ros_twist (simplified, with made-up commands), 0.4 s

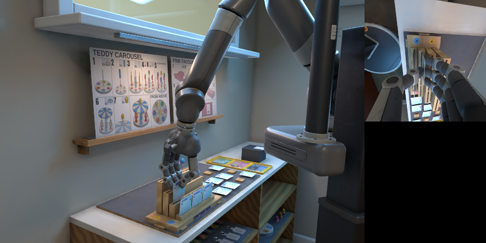R 253 410 143, 17 4 -98, 76 63 16, 0, tips 0 -14 175, 30 6 178, 0 6 178, -30 6 178. Base. Camera -671 697 478, 94 -30 -14, -30 -95 3

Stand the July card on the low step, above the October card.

twist: {linear: {x: -0.006, y: 0.005, z: -0.012}, angular: {x: -0.05, y: -0.06, z: 0.02}}
gripper: {position: 0.000}
thumb: {thumb_x: 0.000, thumb_y: 0.000, thumb_z: 0.000}
index: {index_x: 0.000, index_y: 0.000, index_z: 0.000}
middle: {middle_x: 0.000, middle_y: 0.000, middle_z: 0.000}
ring: {ring_x: 0.000, ring_y: 0.000, ring_z: 0.000}
cmd_vel: {linear: {x: 0.000, y: 0.000}, angular: {z: 0.000}}
